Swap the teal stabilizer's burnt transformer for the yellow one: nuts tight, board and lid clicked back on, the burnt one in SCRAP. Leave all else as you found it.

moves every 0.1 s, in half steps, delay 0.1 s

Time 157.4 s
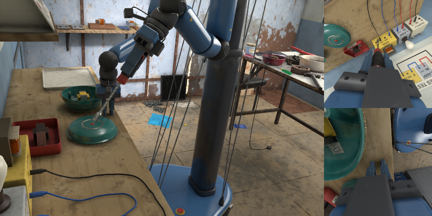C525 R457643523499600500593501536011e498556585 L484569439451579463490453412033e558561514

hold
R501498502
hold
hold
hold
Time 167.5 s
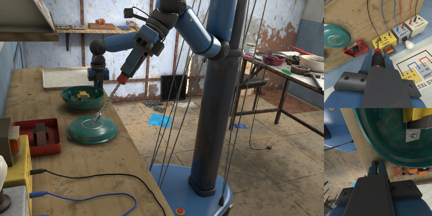C525 R437643573500600500407500464009e506561607 L484569439451579463490453412033e558561514

R499406498
R491408485
R477434464
R459464438
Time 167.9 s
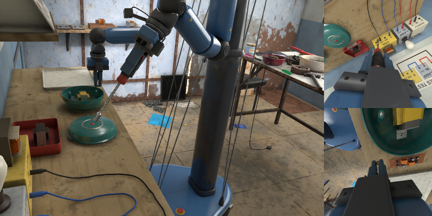C525 R436628572499600500407499464009e507561607 L484569439451579463490453412033e558561514

R445492419
R447510422
R457514437
R477508467
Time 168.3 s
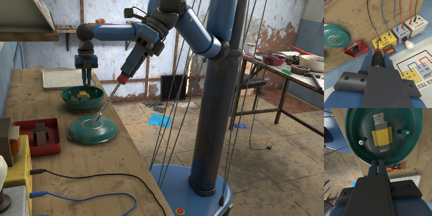C525 R426625556500600501407500464009e493557598 L484569439451579463490453412033e558561514

R495500491
hold
hold
hold
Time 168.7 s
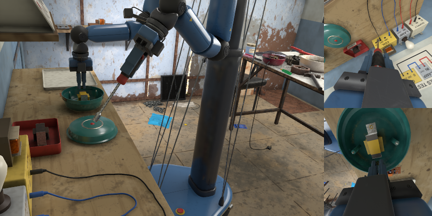C525 R423626552500600500407500464009e489556594 L484569439451579463490453412033e558561514

hold
hold
hold
hold
